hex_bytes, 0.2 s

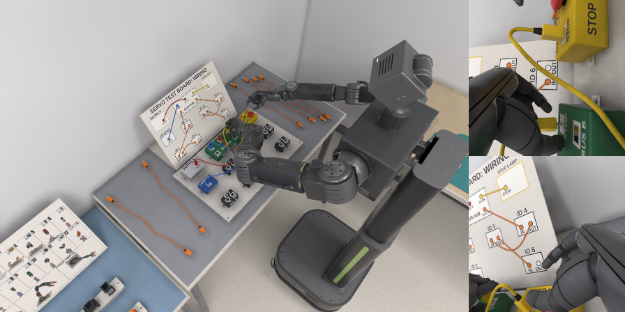R 60 1185 1058, -68 35 -65, -69 0 72, 18, tips 13 18 104, 13 61 105, 6 37 62, -8 34 55, -18 33 50. L -46 1231 952, -66 75 11, 9 22 -97, 17, tips 10 -19 104, 13 -61 105, 5 -36 61, -8 -34 54, -18 -33 47. Base. Camera 2067, -1 84 55, 100 2 0

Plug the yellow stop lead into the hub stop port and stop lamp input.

800800800800800800C658008008008008008008008008008008008008008008007DF7E77D6800800800CA1812801805800800800800800800800800800800800800800800800
